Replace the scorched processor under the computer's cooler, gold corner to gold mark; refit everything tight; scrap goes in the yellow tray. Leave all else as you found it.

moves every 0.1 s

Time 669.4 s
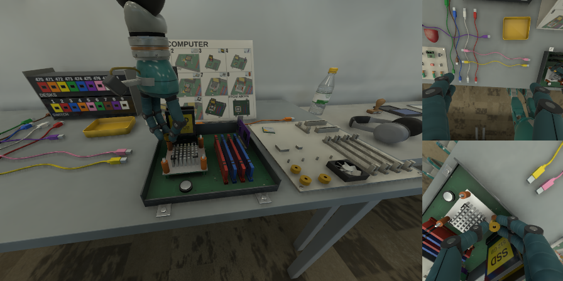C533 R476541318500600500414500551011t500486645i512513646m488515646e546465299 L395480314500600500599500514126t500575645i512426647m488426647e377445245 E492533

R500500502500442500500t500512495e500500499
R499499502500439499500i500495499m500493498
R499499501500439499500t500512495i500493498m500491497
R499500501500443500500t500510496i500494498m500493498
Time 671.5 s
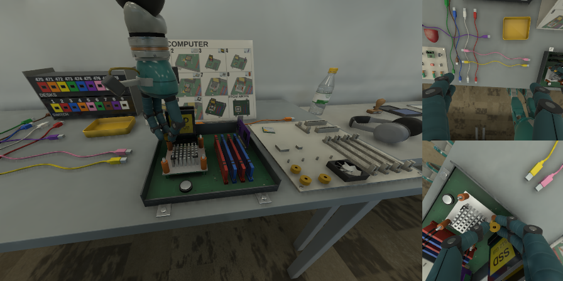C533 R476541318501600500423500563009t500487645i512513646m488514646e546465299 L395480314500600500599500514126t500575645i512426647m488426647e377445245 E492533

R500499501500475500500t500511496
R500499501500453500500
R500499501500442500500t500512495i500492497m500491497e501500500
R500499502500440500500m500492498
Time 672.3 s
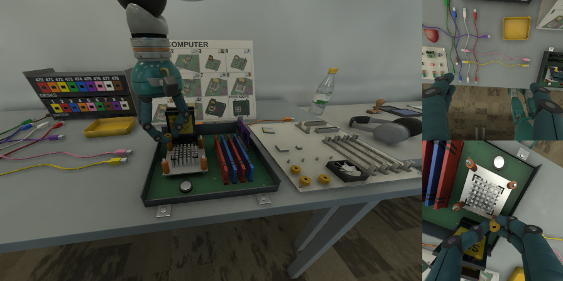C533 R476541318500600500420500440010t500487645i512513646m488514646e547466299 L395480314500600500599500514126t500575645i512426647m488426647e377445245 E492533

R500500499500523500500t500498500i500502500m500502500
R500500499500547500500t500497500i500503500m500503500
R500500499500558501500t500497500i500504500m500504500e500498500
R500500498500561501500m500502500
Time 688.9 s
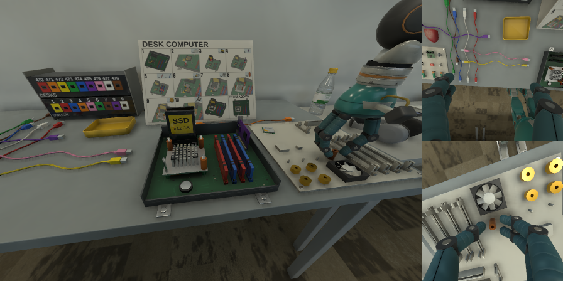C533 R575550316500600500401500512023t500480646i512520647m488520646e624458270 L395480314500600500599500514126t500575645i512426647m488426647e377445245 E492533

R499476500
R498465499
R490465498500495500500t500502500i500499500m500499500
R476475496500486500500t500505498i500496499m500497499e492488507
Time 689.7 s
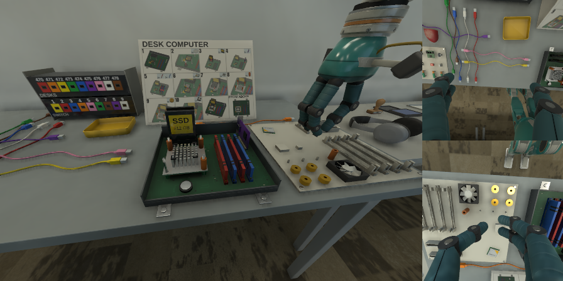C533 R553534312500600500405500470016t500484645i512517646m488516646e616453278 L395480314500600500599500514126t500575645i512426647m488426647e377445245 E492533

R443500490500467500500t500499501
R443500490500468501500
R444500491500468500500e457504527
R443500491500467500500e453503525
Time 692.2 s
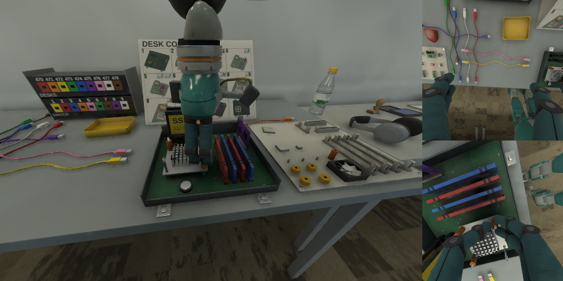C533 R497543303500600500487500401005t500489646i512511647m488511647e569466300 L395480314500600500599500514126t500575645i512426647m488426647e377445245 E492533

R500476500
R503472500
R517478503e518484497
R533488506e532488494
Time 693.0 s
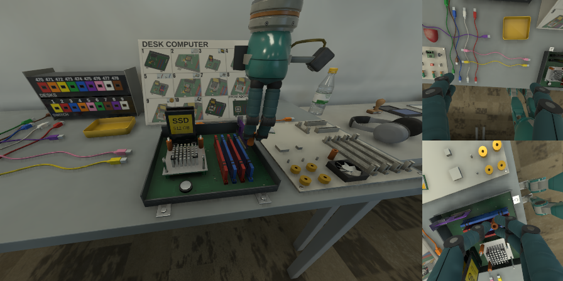C533 R523533308500600500487500401005t500489646i512511647m488511647e592457294 L395480314500600500599500514126t500575645i512426647m488426647e377445245 E492533

R552499511e542494478
R552501509e539495477
R552500510e537494474
R552502510
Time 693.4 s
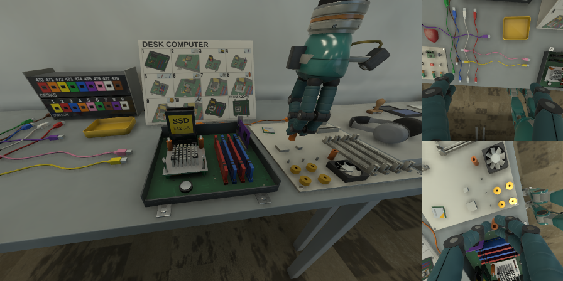C533 R546533312500600500487500401005t500489646i512511647m488511647e609455283 L395480314500600500599500514126t500575645i512426647m488426647e377445245 E492533

R550503510
R547509508
R537518507
R526527505
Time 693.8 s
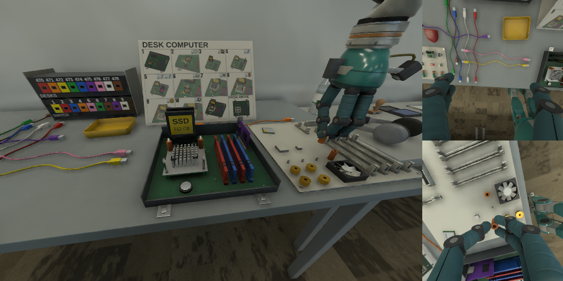C533 R562537315500600500487500401005t500489646i512511647m488511647e620455274 L395481314500600500599500514126t500575645i512426647m488426647e377445245 E492533

R513526503
R504518502
R500509500
hold
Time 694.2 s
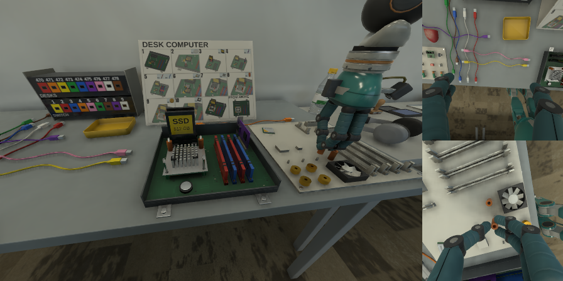C533 R566546316500600500487500401005t500489646i512511647m488511647e621459274 L395481314500600500599500514126t500575645i512426647m488426647e377445245 E492533

R500500500500499500500
hold
R499500500500500500500
hold
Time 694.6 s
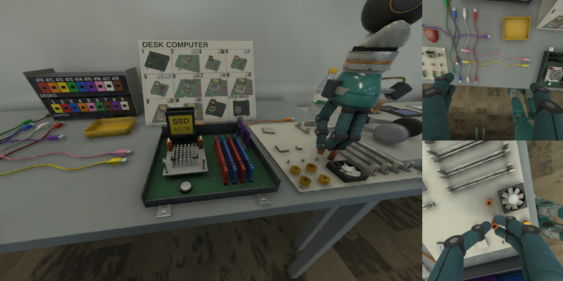C533 R566546316500600500487500401005t500489646i512511647m488511647e621459274 L395481314500600500599500514126t500575645i512426647m488426647e377445245 E492533

hold
R501504500
R501508499
R501510499
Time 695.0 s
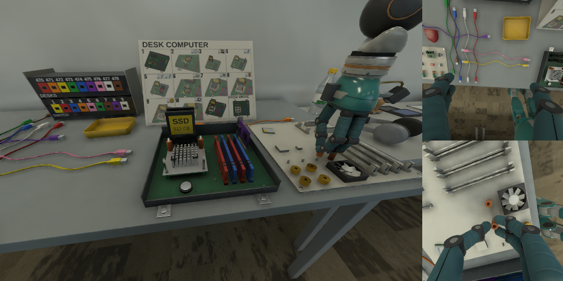C533 R566547316500600500487500401005t500489646i512511647m488511647e620459274 L395481314500600500599500514126t500575645i512426647m488426647e377445245 E492533

R500509500
R500508500e498500503
R500507500
hold
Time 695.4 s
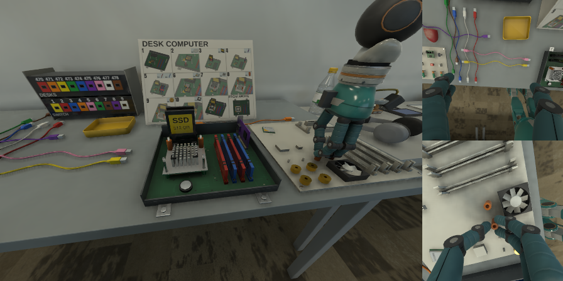C533 R566550316500600500487500401005t500489646i512511647m488511647e620460275 L395480314500600500599500514126t500575645i512426647m488426647e377445245 E492533

hold
R500500500
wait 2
Rt500499500
Rt500491500i500508500m500509500
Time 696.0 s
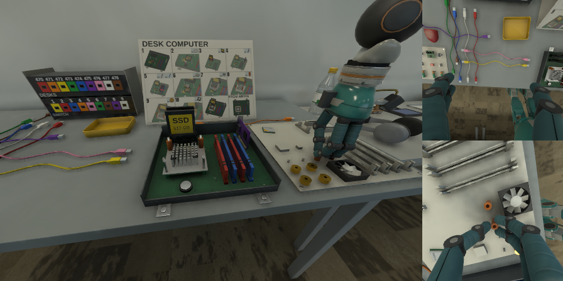C533 R566551316500600500487500401005t500489646i512511647m488511647e620460275 L395480314500600500599500514126t500575645i512426647m488426647e377445245 E492533

hold
Ri500507500
hold
hold
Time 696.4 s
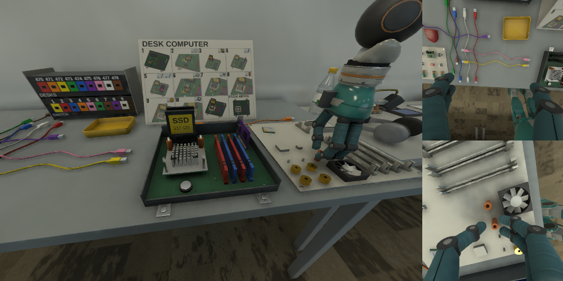C533 R566550316500600500487500401022t500480646i512519647m488519647e620460275 L395480314500600500599500514126t500575645i512426647m488426647e377445245 E492533

hold
R500500499
hold
R500500499
R500500498
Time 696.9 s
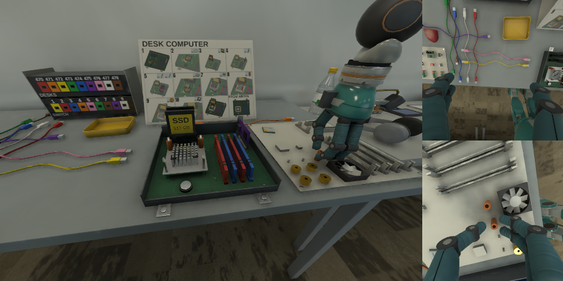C533 R566550315500600500487500401022t500480646i512519647m488520647e620460275 L395480314500600500599500514126t500575645i512426647m488426647e377445245 E492533

hold
hold
R499495500
R499488500
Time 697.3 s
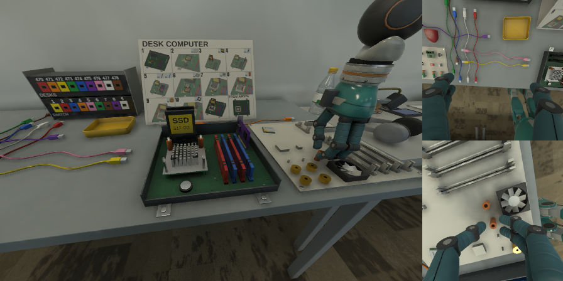C533 R566549315500600500487500401022t500480646i512519647m488520647e620459274 L395480314500600500599500514126t500575645i512426647m488426647e377445245 E492533

R499477500
R499466500t500502500i500499500m500499500
R491466500500502500500t500503499i500498499
R478474501500504500500t500506498i500495499m500496499
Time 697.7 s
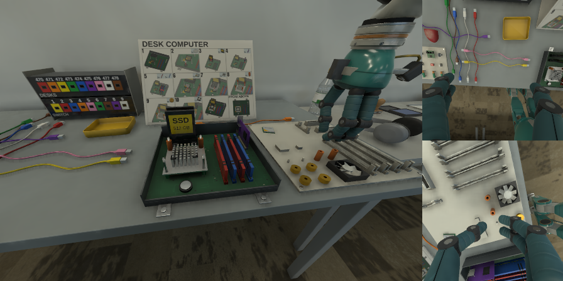C533 R563536315500600500485500401019t500482645i512518646m488519647e621455273 L395480314500600500599500514126t500575645i512426647m488426647e377445245 E492533

R465486503500507500500t500502499i500498499m500499499
R455494505500510500500t500505499i500496499m500496499e472502527
R449499505500511500500t500500501i500500501m500499500e465503530
R447499505500512500500t500504499i500497500m500497500
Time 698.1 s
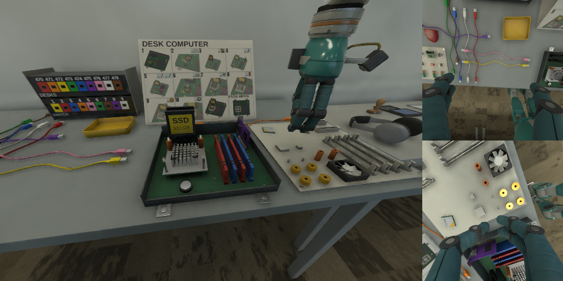C533 R543534317500600500471500404013t500486645i512515646m488516646e610455283 L395480314500600500599500514126t500575645i512426647m488426647e377445245 E492533

R446499505500512500500t500497501i500501501m500500501
R446501504500511501500
R445500505500511501500
R446500505500512500500e452503519
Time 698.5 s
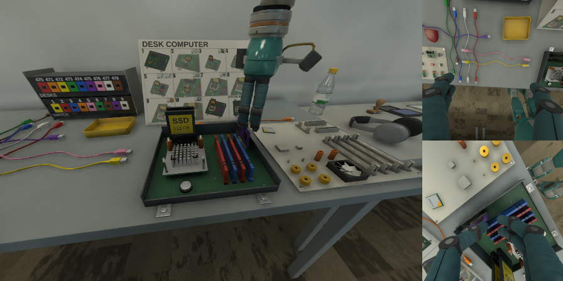C533 R523534319500600500457500410015t500484645i512515647m488516647e591459294 L395480314500600500599500514126t500575645i512426647m488426647e377445245 E492533

R448500505500512500500
R449500505501512501500
R455504504501510501500
R463509503500507500500
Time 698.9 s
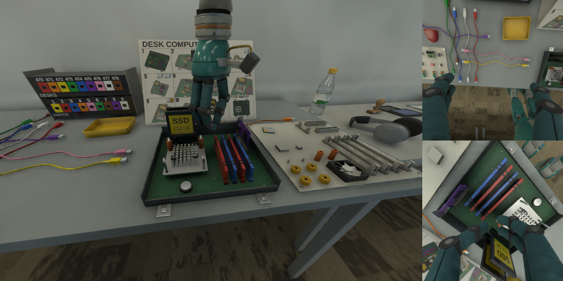C533 R501534321500600500442500418016t500483645i512515647m488516647e571461300 L395480314500600500599500514126t500575645i512426647m488426647e377445245 E492533

R476516502500504500500
R490521501
R499521500
R500517500e498506500
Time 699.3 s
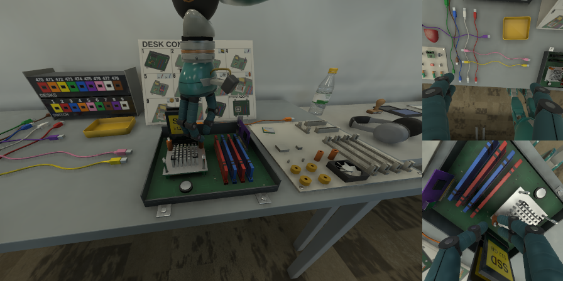C533 R495543321500600500439500420016t500483645i512516647m488516647e564466300 L395480314500600500599500514126t500575645i512426647m488426647e377445245 E492533

R500511500
R500504500
hold
hold
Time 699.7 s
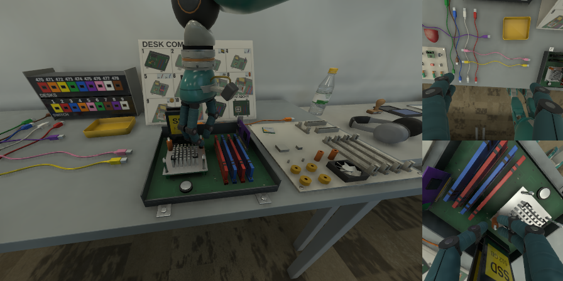C533 R495545321500600500440500420016t500483645i512516647m488516647e564467300 L395480314500600500599500514126t500575645i512426647m488426647e377445245 E492533

Rt500501500i500499500m500499500
Rt500505500i500495500m500495500
R500500500500501500500
Rt500501500i500499500m500499500
R500500500500500500500t500505498i500496498m500496498
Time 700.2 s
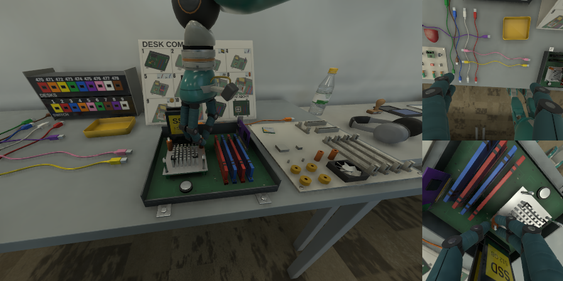C533 R495545321500600500439500421008t500487645i512512647m488512647e564467300 L395480314500600500599500514126t500575645i512426647m488426647e377445245 E492533

Rt500502499i500498499m500498499
R500499500t500506498i500495499m500495499
R500492500t500508497i500493498m500493498
R500484500t500508497
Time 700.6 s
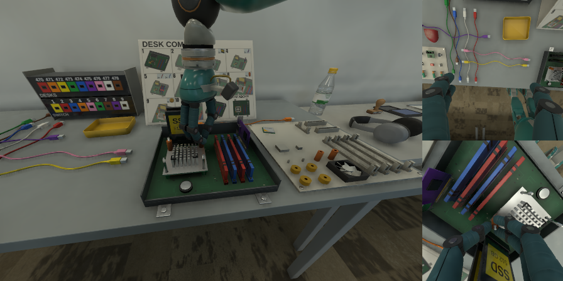C533 R495544321500600500439500421001t500491644i512508646m488509646e564466300 L395480314500600500599500514126t500575645i512426647m488426647e377445245 E492533

R500475500t500507497i500494498m500494498
R503471500i500496498m500495498
R519478498t500504499i500497499m500496499
R538490496t500503499i500498499m500497499
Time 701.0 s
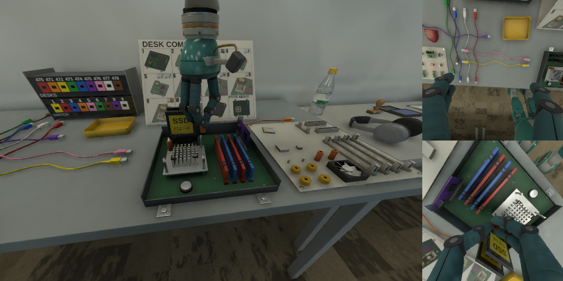C533 R496534321500600500439500421000t500492644i512507645m488509646e569461300 L395480314500600500599500514126t500575645i512426647m488426647e377445245 E492533

R549498495t500502499e546492492
R553500494t500501499i500499500m500498499e549491488
R554500494t500501500i500500501m500499500e549493484
R554500494t500501500e548495481
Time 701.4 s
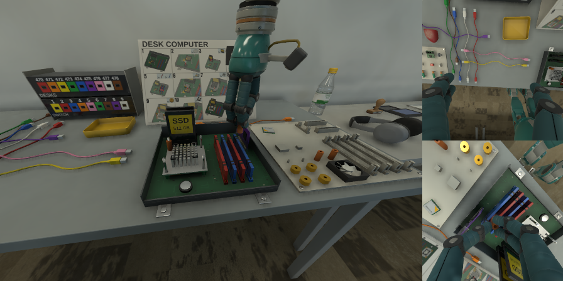C533 R517533319500600500439500421001t500491644i512508646m488509646e589457295 L395480314500600500599500514126t500575645i512426647m488426647e377445245 E492533

R554500494e546494478
R555502494e544495475
R553503494t500501500e541495473
R550507494e536497473
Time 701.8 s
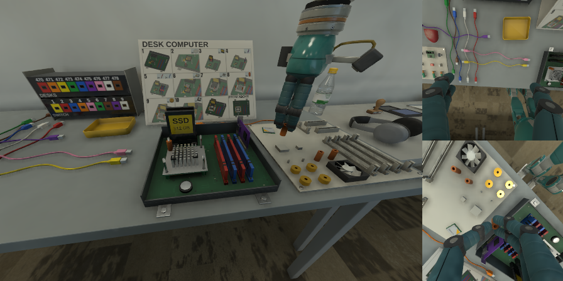C533 R543533316499600500439500421002t500490645i512508647m488510646e609455284 L395480314500600500599500514126t500575645i512426647m488426647e377445245 E492533

R540518495e525503480
R528526498t500501500m500499500
R515527499t500501500i500500499
R505520500t500500499
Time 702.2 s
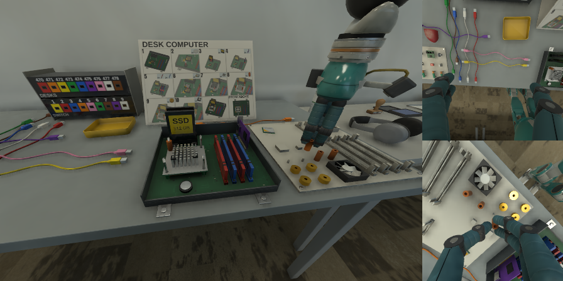C533 R556543314500600500439500421002t500490645i512508646m488510647e616458278 L395480314500600500599500514126t500575645i512426647m488426647e377445245 E492533

R500510500t500500499
hold
Rt500500501i500500501
Rt500501500i500499500
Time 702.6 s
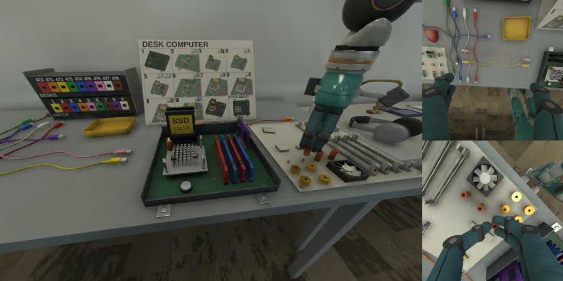C533 R557545314500600500439500421003t500490645i512508646m488510647e616459278 L395480314500600500599500514126t500575645i512426647m488426647e377445245 E492533

R500501500t500502500m500498499
R499504500
R498508500t500501500m500499500
R499510500
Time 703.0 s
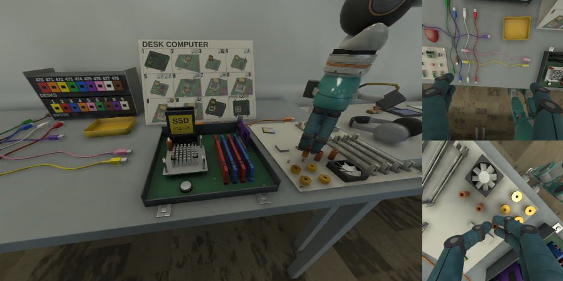C533 R556547314500600500439500421002t500490645i512508646m488509647e616460279 L395480314500600500599500514126t500575645i512426647m488426647e377445245 E492533

R500509500
R500508500i500501500
R501508500
hold
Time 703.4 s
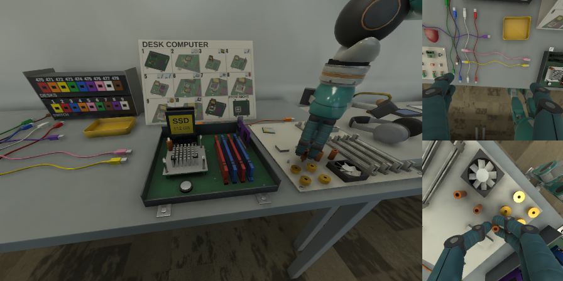C533 R556550314500600500439500421002t500490645i512509646m488510647e615462279 L395480314500600500599500514126t500575645i512426647m488426647e377445245 E492533

R500502500
hold
hold
R500496499
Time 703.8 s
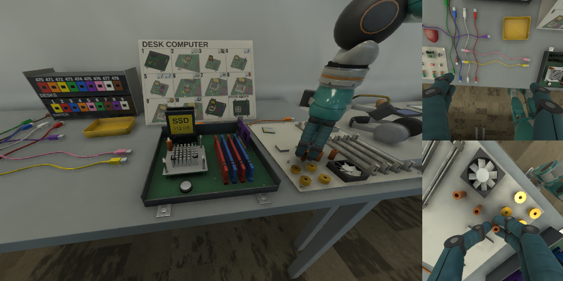C533 R556551314500600500439500421002t500490645i512509646m488510647e615462279 L395480314500600500599500514126t500575645i512426647m488426647e377445245 E492533

R500493499
R500494500
hold
hold
hold
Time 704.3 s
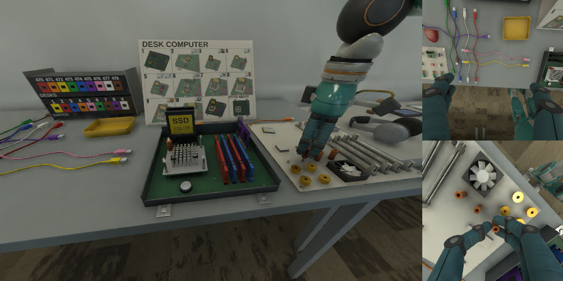C533 R556549314500600500439500421002t500490645i512509646m488510647e616461279 L395480314500600500599500514126t500575645i512426647m488426647e377445245 E492533

hold
R502503500
R503506500
R502508500
R501508500
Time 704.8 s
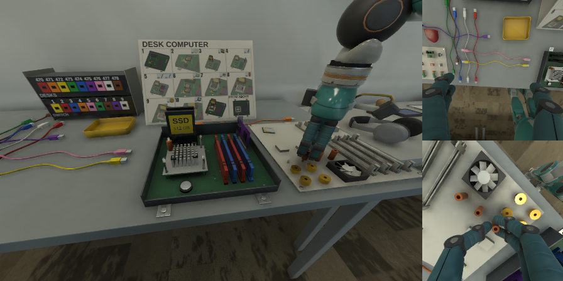C533 R557551314500600500439500421002t500490645i512509646m488510647e616462279 L395480314500600500599500514126t500575645i512426647m488426647e377445245 E492533

R500506499
hold
hold
hold
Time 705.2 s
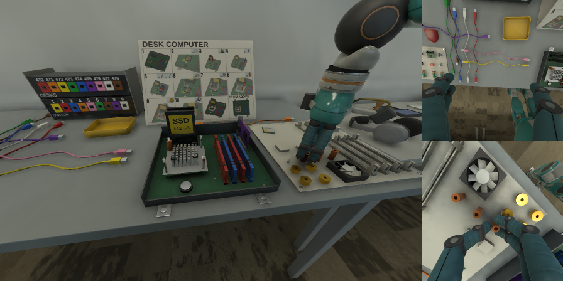C533 R557552314500600500439500421002t500490645i512509646m488510647e616463279 L395480314500600500599500514126t500575645i512426647m488426647e377445245 E492533

Rt500499500m500500499
Rt500495500i500504501m500504500
Rt500491500i500509500m500509500
Rt500491500i500510500m500509500
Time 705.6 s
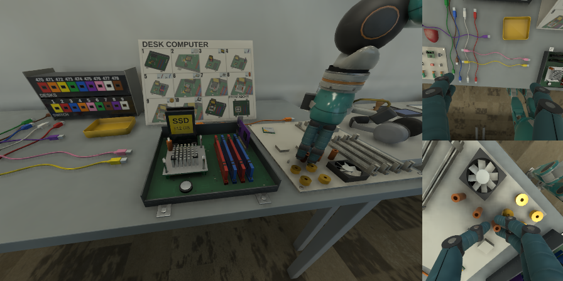C533 R557552314500600500439500421010t500486645i512512646m488513647e616463279 L395480314500600500599500514126t500575645i512426647m488426647e377445245 E492533

Ri500509500m500508500
Ri500504500m500504500
Rm500501500
hold
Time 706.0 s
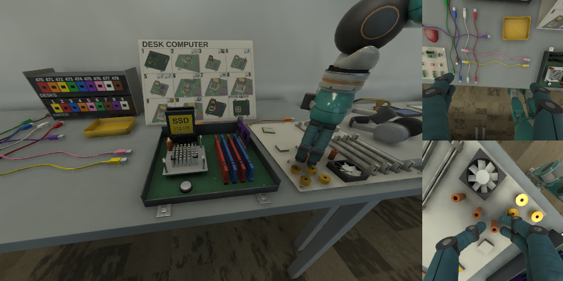C533 R557552314500600500439500421023t500480645i512520646m488520647e616463279 L395480314500600500599500514126t500575645i512426647m488426647e377445245 E492533

hold
R499500499
hold
R499500499
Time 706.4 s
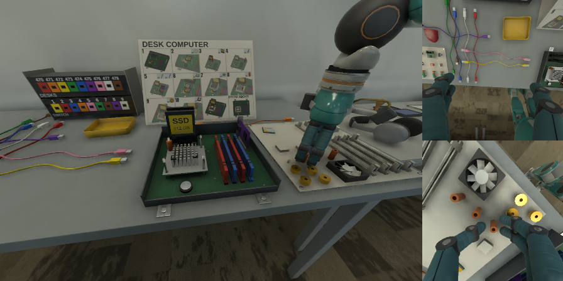C533 R557552314500600500439500421023t500480645i512520646m488520647e616463279 L395480314500600500599500514126t500575645i512426647m488426647e377445245 E492533

R499500499
hold
R500496500
R500488500
